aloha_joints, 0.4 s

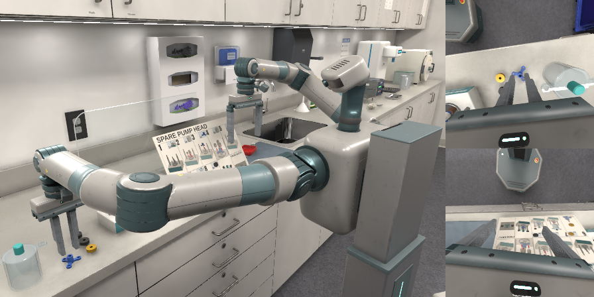R joints 116 6 -79 101 -62 98 -81, 435 79 235, 0 0 -100, 0 100 0, 128. L joints 19 99 -20 83 98 -90 1, 409 757 50, 0 0 -100, -18 98 0, 27. Torso joints 635. Base. Camera -454 901 615, 73 -59 -34, -63 -78 0
[0.335, 1.732, -0.349, 1.455, 1.717, -1.579, 0.010, 0.21, 2.018, 0.112, -1.372, 1.759, -1.083, 1.712, -1.414, 1.00, 0.635, 0.000, 0.000, 0.000]

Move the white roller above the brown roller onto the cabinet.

[0.050, 1.782, 0.065, 1.496, 1.769, -1.699, -0.117, 0.21, 2.017, 0.114, -1.372, 1.761, -1.084, 1.711, -1.414, 1.00, 0.636, 0.000, 0.000, 0.000]
